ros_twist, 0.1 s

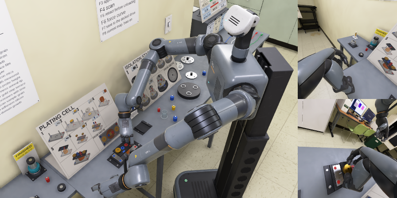R 530 27 57, 0 0 -100, -2 100 0, 10, tips 15 28 107, 25 63 109, 6 45 64, -14 43 57. L 637 309 129, 24 -60 -77, -86 -49 12, 23, tips 17 -19 108, 26 -73 109, 6 -44 75, -13 -41 67. Base. Camera 505 948 1167, -6 -74 -67, -100 8 0

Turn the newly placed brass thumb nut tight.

right_twist: {linear: {x: 0.000, y: 0.000, z: 0.000}, angular: {x: -0.01, y: 0.00, z: -0.57}}
right_gripper: {position: 0.000}
right_thumb: {thumb_x: 0.000, thumb_y: 0.000, thumb_z: 0.000}
right_index: {index_x: 0.000, index_y: 0.000, index_z: 0.000}
right_middle: {middle_x: 0.000, middle_y: 0.000, middle_z: 0.000}
right_ring: {ring_x: 0.000, ring_y: 0.000, ring_z: 0.000}
left_twist: {linear: {x: 0.000, y: 0.000, z: 0.000}, angular: {x: 0.00, y: 0.00, z: 0.00}}
left_gripper: {position: 0.023}
left_thumb: {thumb_x: 0.000, thumb_y: 0.000, thumb_z: 0.000}
left_index: {index_x: 0.000, index_y: 0.000, index_z: 0.000}
left_middle: {middle_x: 0.000, middle_y: 0.000, middle_z: 0.000}
left_ring: {ring_x: 0.000, ring_y: 0.000, ring_z: 0.000}
cmd_vel: {linear: {x: 0.000, y: 0.000}, angular: {z: 0.00}}
